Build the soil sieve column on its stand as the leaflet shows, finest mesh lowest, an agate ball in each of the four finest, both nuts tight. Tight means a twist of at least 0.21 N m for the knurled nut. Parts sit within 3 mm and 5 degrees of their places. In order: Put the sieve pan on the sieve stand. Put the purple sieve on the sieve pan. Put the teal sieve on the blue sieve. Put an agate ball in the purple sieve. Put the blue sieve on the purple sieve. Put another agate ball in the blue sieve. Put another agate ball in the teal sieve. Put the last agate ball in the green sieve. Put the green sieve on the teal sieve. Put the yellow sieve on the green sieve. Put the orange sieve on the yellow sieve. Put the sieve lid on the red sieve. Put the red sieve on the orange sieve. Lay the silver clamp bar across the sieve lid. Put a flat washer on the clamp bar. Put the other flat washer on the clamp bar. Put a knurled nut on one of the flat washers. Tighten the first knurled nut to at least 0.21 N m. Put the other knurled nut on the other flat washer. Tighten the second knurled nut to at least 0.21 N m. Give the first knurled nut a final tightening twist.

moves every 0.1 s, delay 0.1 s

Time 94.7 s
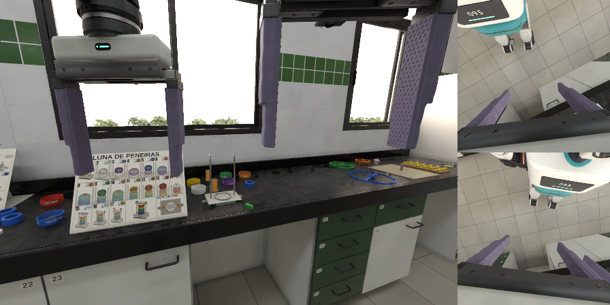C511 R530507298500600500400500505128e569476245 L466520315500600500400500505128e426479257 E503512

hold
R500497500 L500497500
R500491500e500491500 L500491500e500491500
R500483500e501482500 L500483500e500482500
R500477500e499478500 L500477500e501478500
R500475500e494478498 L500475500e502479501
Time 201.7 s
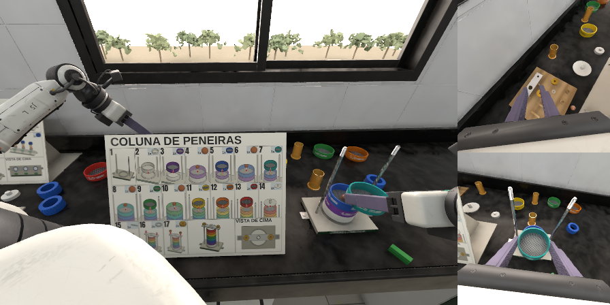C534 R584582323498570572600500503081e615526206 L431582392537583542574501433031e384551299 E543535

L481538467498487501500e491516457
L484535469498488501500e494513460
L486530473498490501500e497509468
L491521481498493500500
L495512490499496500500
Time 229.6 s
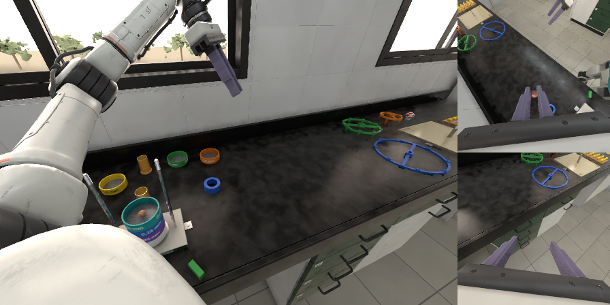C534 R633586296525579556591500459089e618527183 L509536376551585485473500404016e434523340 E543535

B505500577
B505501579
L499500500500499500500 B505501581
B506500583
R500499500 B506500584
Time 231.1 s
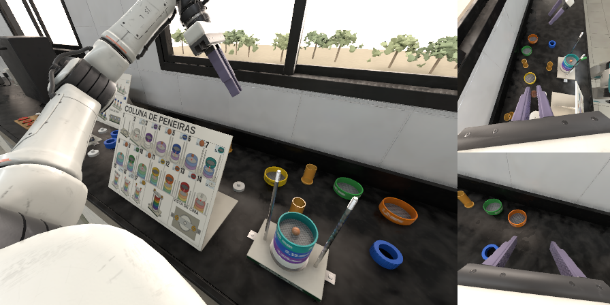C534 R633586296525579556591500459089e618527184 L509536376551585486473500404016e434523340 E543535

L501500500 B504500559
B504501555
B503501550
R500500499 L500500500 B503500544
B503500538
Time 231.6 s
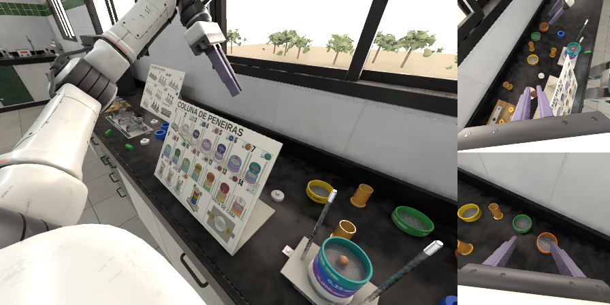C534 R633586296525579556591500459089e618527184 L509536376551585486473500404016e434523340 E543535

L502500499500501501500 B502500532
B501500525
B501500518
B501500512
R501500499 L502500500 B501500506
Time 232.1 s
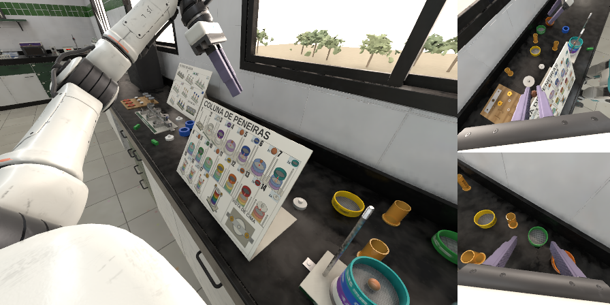C534 R633586296525579556591500459089e618527183 L510536376551585485473500404016e435523340 E543535

L501500500
hold
hold
hold
E496501
E478505
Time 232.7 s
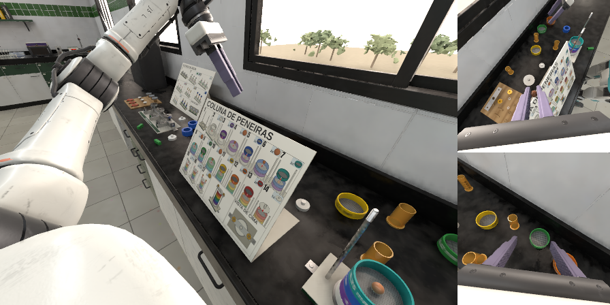C534 R634586296525579556591500459089e618527183 L510536376551585486473500404016e435523340 E543535

E448513
E415521
E385528
E365533
E356536
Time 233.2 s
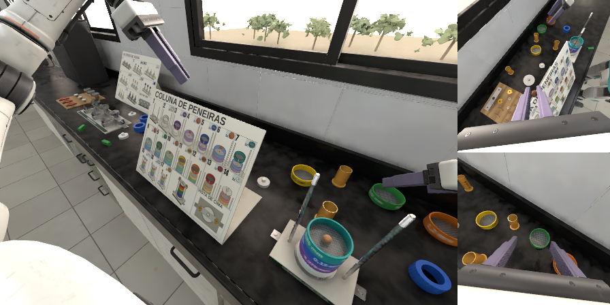C539 R607585334507579561599500489089e627526221 L465535373553585502503500400016e404521316 E525539

E360535
E376531
E403524
E437516
hold
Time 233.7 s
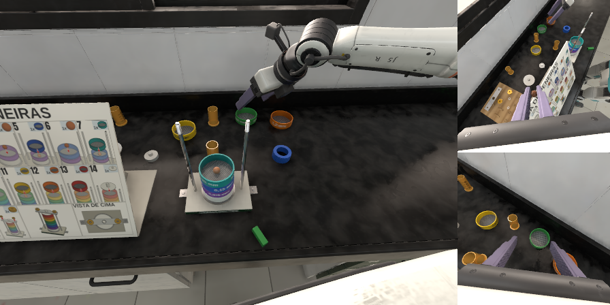C549 R514581380465579551583500556089e602522307 L380531316539585536568500426016e372518233 E485549

hold
hold
hold
hold
hold
R498509508498502499500
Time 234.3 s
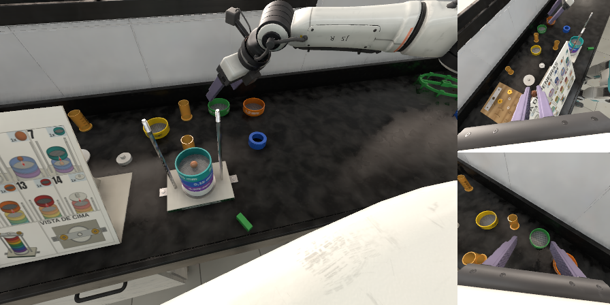C551 R497581380460579547576500565089e593522319 L372531302535585540576500435016e373517219 E478551

R496519517497505497516
R494528524495508495500
R493531528494509495500
R494528525495508496500
R496521519496506497500
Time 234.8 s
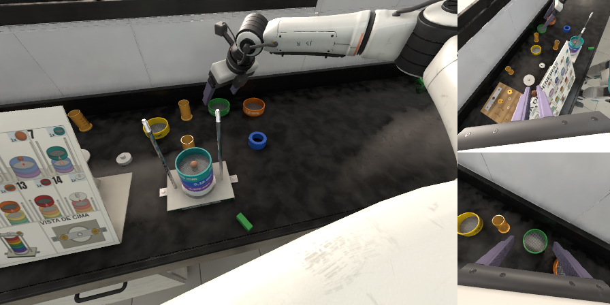C551 R494593391470585543583500556105e581524324 L372531302534585540576500435016e373517219 E478551

R499511510
R500503503500501500500
hold
hold
R499512500500500500496
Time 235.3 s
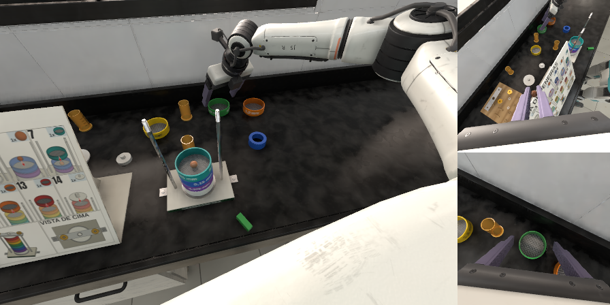C551 R494597395474587542585500553105e573527326 L372531302535585540576500434016e373517219 E478551

R499523499
R500525499500500500496
R500518500
R500510500501500500496
hold
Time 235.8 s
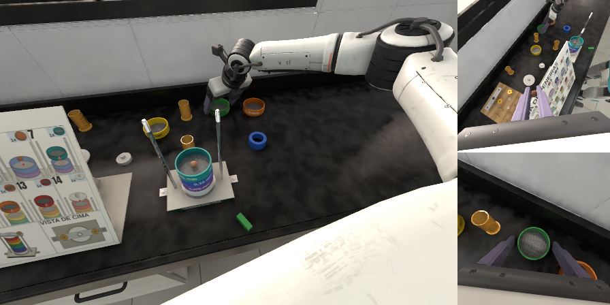C551 R493607395474587542585500553101e573531326 L372531302535585540576500435016e373517219 E478551

R500500500500500500496
hold
R500500500500500500496
hold
R500500500500500500496
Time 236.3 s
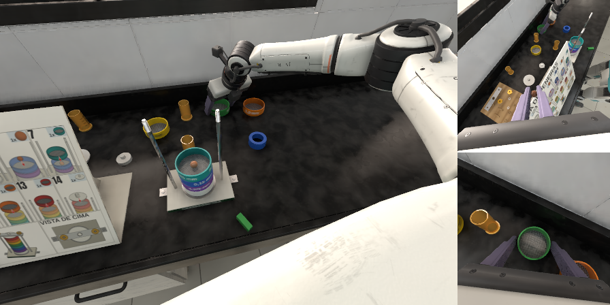C551 R493607395474586543585500553093e573532326 L372531302535585540576500434016e373517219 E478551

hold
R500500500500500500496
hold
R500500500500500500496
hold
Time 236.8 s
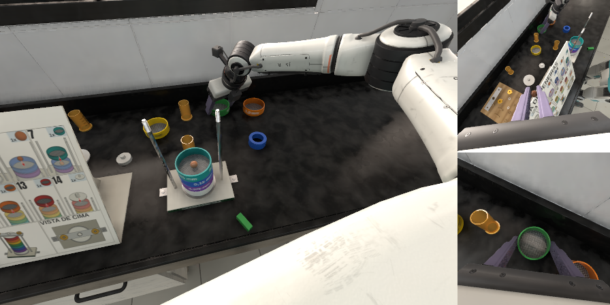C551 R493607395474586543585500553081e573532326 L372531302535585540576500434016e373517219 E478551

R500500500500500500496
hold
R500500500500500500496
R500500500500500500505
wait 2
R500487500
R500473499e502485499
R500466494500499500500e505481498
R501466487500498500500
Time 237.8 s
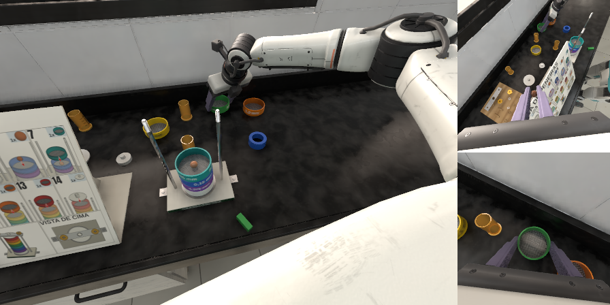C551 R493602395474586543585500553081e573529326 L372531302535585540576500434016e373517219 E478551

R501462478499496500500
R501458471499494500500
R500456467500493500500
R501457465499492499500
R501458465499492499500
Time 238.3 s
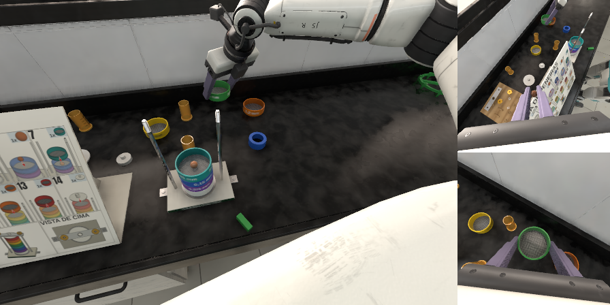C551 R494581382470586541580500560081e582519322 L372531302535585540576500434016e373517219 E478551

R500458464499492500500e513481490
R499459463499492500500e512480489
R499460462500492500500
R497461460500491500500
R496462459499491499500
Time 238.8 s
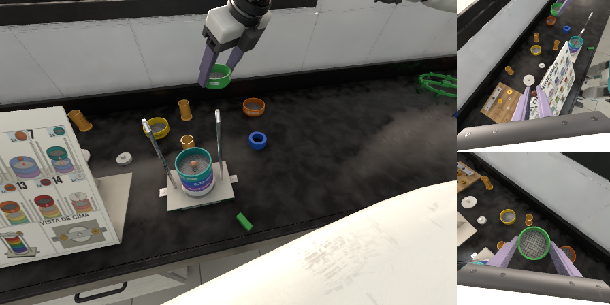C551 R494558363464586536571500571081e589509317 L372531302535585540576500434016e373517219 E478551

R494463458499491499500
R491465457499490500500
R489468456499490500500
R487471454499490500500
R485476452500491500500
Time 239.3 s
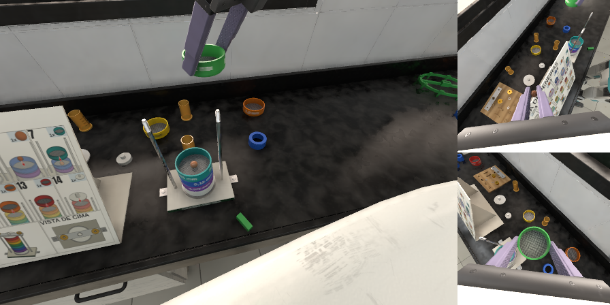C551 R490538340459587529557500582081e589501313 L372531302535585540576500434016e373517219 E478551

R484483451500494500500e488480493
R487496451500501500500e487478491
R490508453499508500500
R494519463499514500500
R498526474499517500500
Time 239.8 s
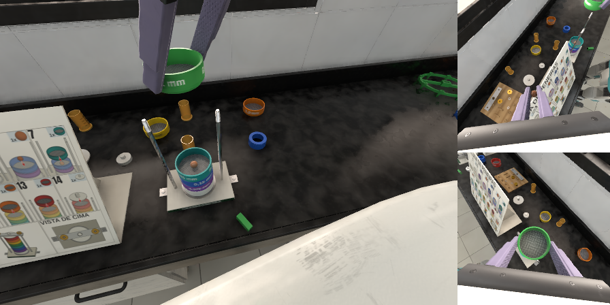C551 R482533314459587528555499583081e582491310 L372531302535585540576500434016e373517219 E478551

R501529481500518501500
R503530486500519500500
R504530489499519500500
R504530490499519500500e475486492
R503530492500519500500
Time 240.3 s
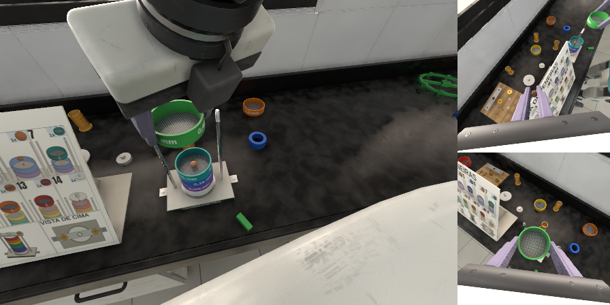C551 R483548303470587540580500560081e571483306 L372531302535585540576500435016e373517219 E478551

R503531493500519500500
R503532496500519500500
R502532500500518500500
R500528506500514500500
R499521511500509501500
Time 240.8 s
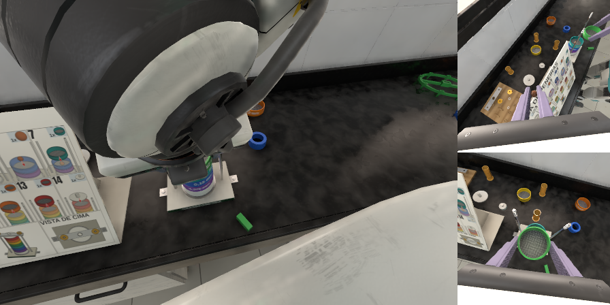C551 R484566301486586548596499528081e553478303 L372531302534585540576500435016e373517219 E478551

R499511509
hold
R500499500500500500500
hold
R499500502
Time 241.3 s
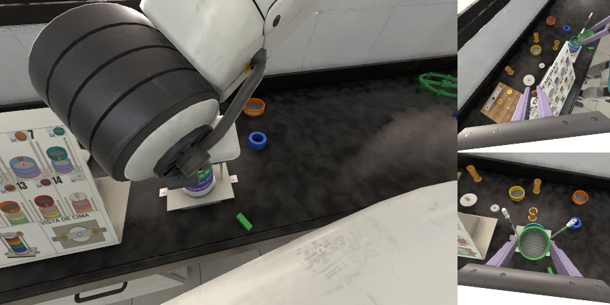C551 R484571304490586549598500520081e549480304 L372531302535585540576500434016e373517219 E478551

R496505514
R494510525
R496514521e500508507
R498515510
R499514502
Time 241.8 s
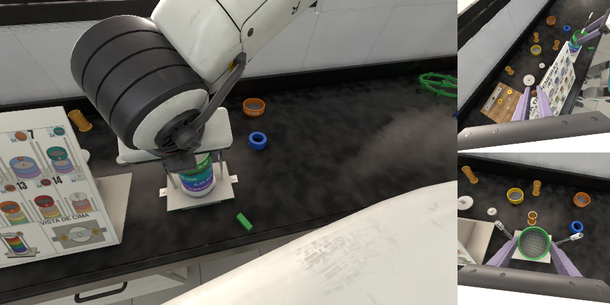C551 R482575311490587549598500520081e550483307 L372531302535585540576500435016e373517219 E478551

R500511500
R500507500
hold
hold
hold
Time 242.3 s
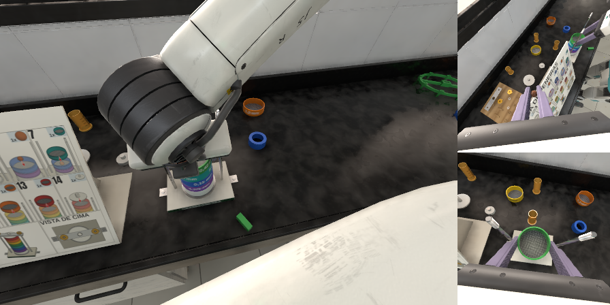C551 R482580312490586550598500520081e547485308 L372531302535585540576500434016e373517219 E478551

R500501499499500500510
R500501499499500500508
R500501500
hold
hold
hold
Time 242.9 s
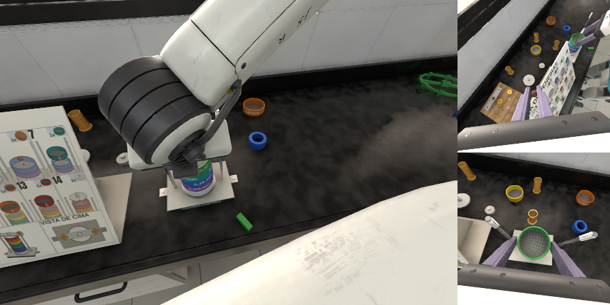C551 R482580312490587549598500520089e548485308 L372531302535585540576500435016e373517219 E478551

R501495495 L505501500500499500500
R503487486 L513503499500497501500
R504480481 L524505497499494501500
R503478481501500500500 L536507496499491501500
R496474487502498500516 L545510495498490501500
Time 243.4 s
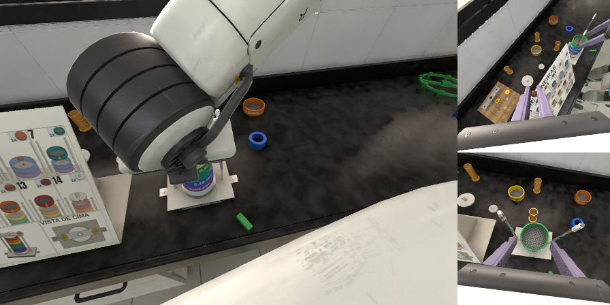C551 R483574306490587549598500520089e549482306 L379533302530586541580501440016e372519216 E478551

R485465497503496500500 L548511495498490500500
R476459508504493501500 L549511496498489500500
R472460518505491501500e505494494 L549511496498489500500
R473469529505490502500 L550511496498489500500
R476482540503488502500 L549512496498489500500e502491507
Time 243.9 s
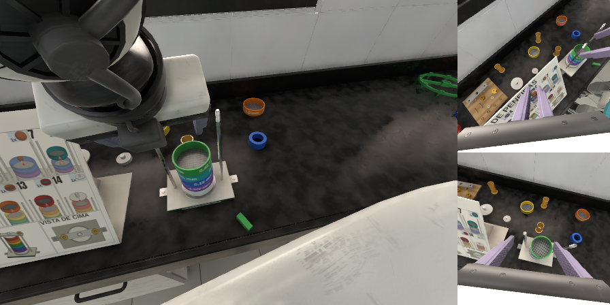C551 R473554309483583553595500532105e550477301 L405539299519588544591501458016e371521210 E478551

R480497547501487501500 L549512497498489500500
R484509549500488500500 L549513498498489500500
R485519546499488500500 L549514498498489499500
R483526542499488500500 L548514498498489499500
R481532539499489499500e496526517 L548514499498489500500
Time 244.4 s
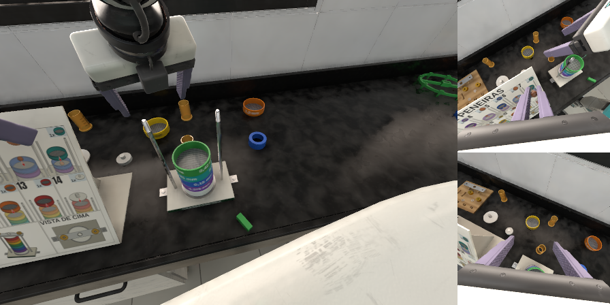C551 R463557334471583548585500552105e556487311 L432546297509589544598500478016e373515219 E478551

R480536535499490499500 L548515500498489500500
R479537532499490500500 L548515501498489499500e526476542
R478539530499490500500 L549515503497489499500e532475543
R478540529499490499500 L548515504497489499500
R478541528499491499500 L548515505498489499500
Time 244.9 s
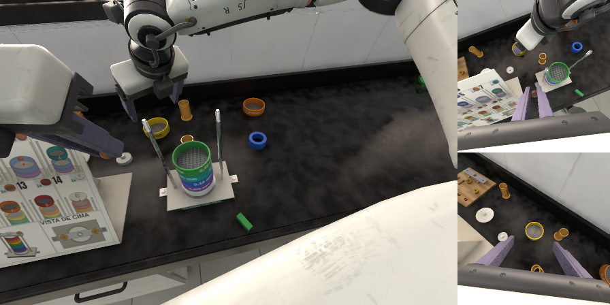C551 R452576352464585539574500568105e550503320 L459554297500592540600501499016e386502242 E478551

R478539526499491499500 L547515508498489499500
R479538524499492499500 L546515512497489499500
R482531519499494500500 L537512518498491499500
R487521512500496500500 L523508523499494499500
R493511505500497500500 L509506526500497499500
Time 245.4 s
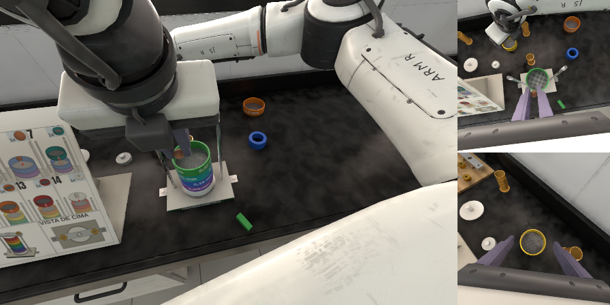C551 R442595365462587532563500577105e539520323 L481562304493593535598501518016e411496263 E478551

R496505501 L499507526
R499501501 L496511521
L497515512
L498514506
hold
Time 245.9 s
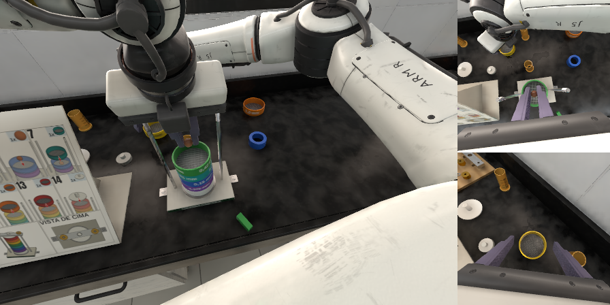C551 R441597366461587531562500579105e537523323 L482568314493593535598500520016e415500268 E478551

hold
L500500500
hold
R500506499500500500496 L500508499
R500518499 L500521498
R500525499500500500496 L500527499
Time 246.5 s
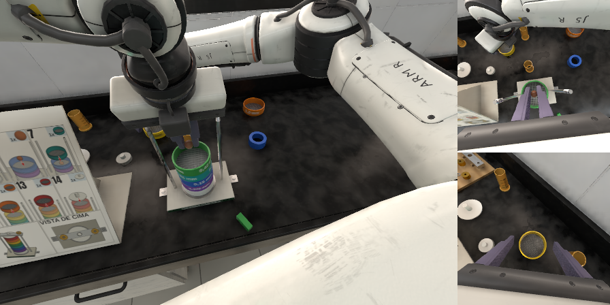C551 R441599366461587531562500579104e537525324 L482571314493593535598500520016e415503269 E478551

R499522500500500500496 L500524500e501507504
R499513500 L500516500
R500506499
hold
R500500500500500500495
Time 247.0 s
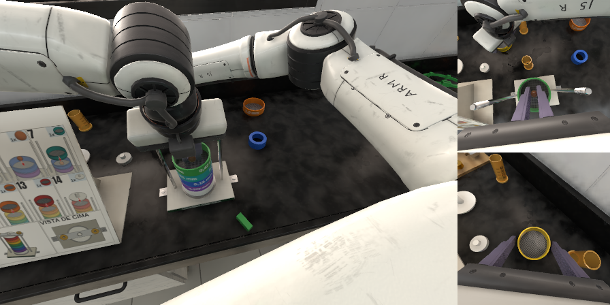C551 R440607366461587531562500579096e536529324 L482580314493593535598500520016e415505270 E478551

L500500500
R500500500500500500496
R500500500
R500500500500500500496
hold
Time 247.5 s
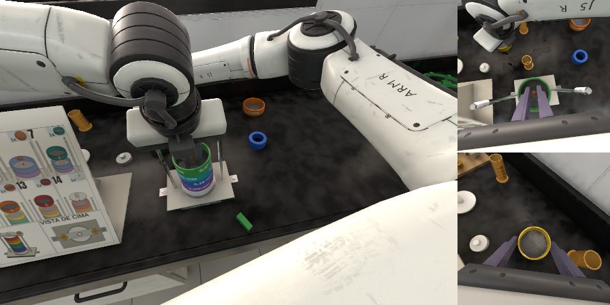C551 R440607366461587531562500579087e536528324 L482580314493593535598500520016e415505270 E478551

R500500500500500500496
hold
R500500500500500500496
hold
R500500500500500500496
R500500500500500500505
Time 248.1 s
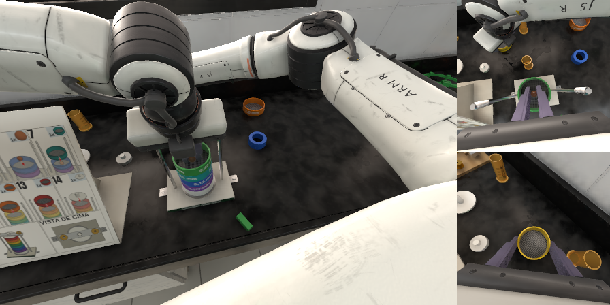C551 R440607366461587531562500579081e536528324 L482580314493593535598500520016e415505270 E478551

hold
hold
L500500500500500500510
L500500500500500500508
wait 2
L500494499
L500484498
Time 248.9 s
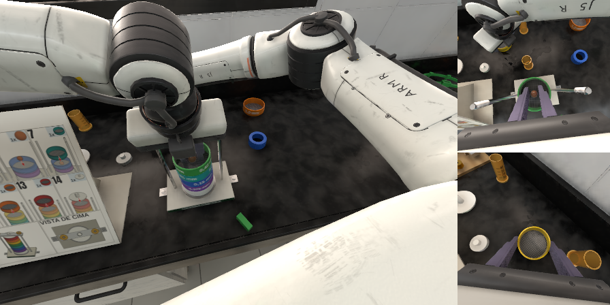C551 R440607366461587531562500579081e536528324 L482580314493593535598500520024e415505270 E478551

L500477494499499500500
L500477487498499500500
L496480478497499499500
L489482469496499499500
L477483467497499499500
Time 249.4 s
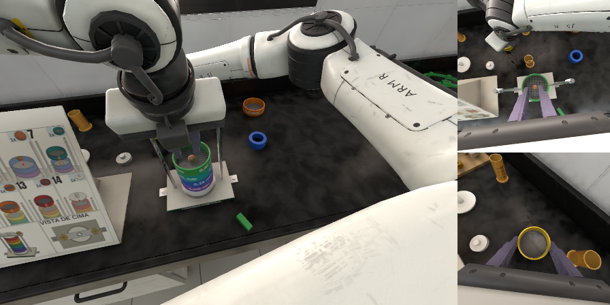C551 R440607366461587531562500579081e536528323 L481569308493594533598500521024e413500266 E478551

R500500500 L464485472499499500500
L453488478500499501500
L449490483501499501500
L448492486
L448493488501500501500e463512455
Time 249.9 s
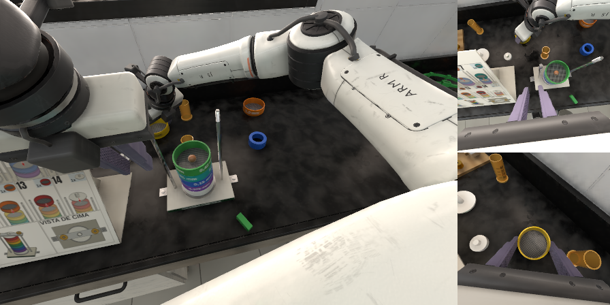C551 R441607366461587531562500579081e536528324 L461562295493594532597500522024e394500250 E478551

L447493489501501501500e466515452
L447493489e470519451
L448493490500501501500e476520453
L450493491
L458495492501500501500
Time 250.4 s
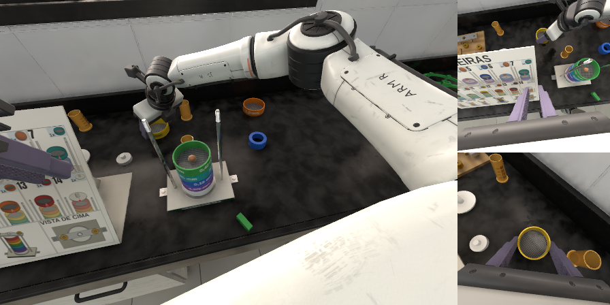C551 R441607366461587531562500579081e536529324 L433558289493594534598499521024e376509224 E478551

L470497494
L483498497500500501500
hold
hold
L500500500
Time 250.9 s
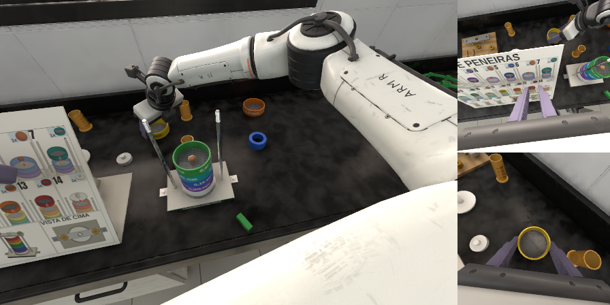C551 R441607366461587531562500579081e536529324 L419556286493593535598500520024e372516213 E478551

hold
E506491
E521468
E538440
E549423
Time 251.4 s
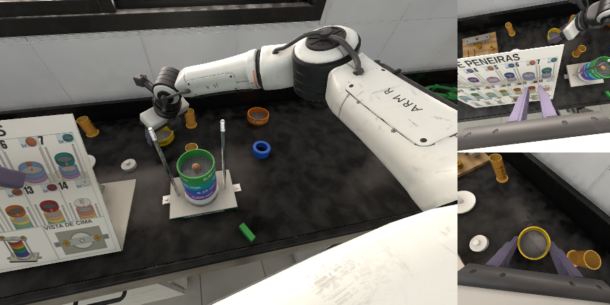C547 R447609368462587533565500576081e540530321 L421557289494593535599500516024e371517218 E481547

E546428
E530452
hold
hold
hold
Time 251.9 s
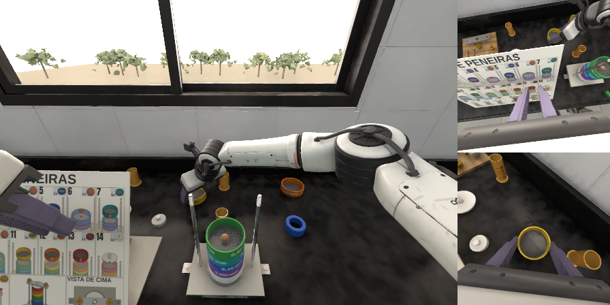C530 R473615373469587539578500562081e556536309 L433563300501593536600500498024e371523239 E491530

hold
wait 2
R500487500
R501474499500501500500
R503465496500502500500
R507462490500504500500
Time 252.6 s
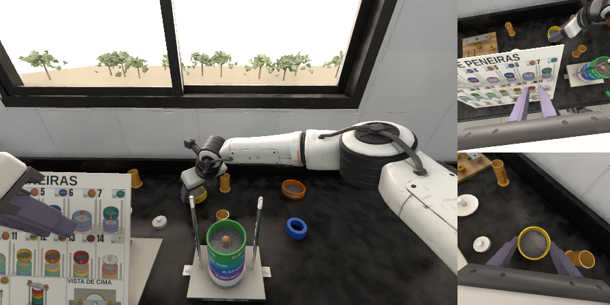C530 R473609372469587540579500562081e557533309 L433563300501593536600500497024e371523239 E491530

R513459484500507500500e515467494
R517458478499509500500e517463491
R519458474499510500500
R520459473499511500500
R520460472499511499500
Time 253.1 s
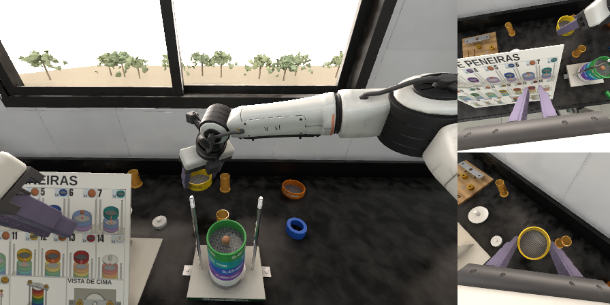C530 R480587363474586544586500551081e566516305 L433563300501593536600500497024e371523239 E491530

R520460470499511499500
R520461469500511499500
R519462468500511500500
R519463467499510500500
R518465464499510500500
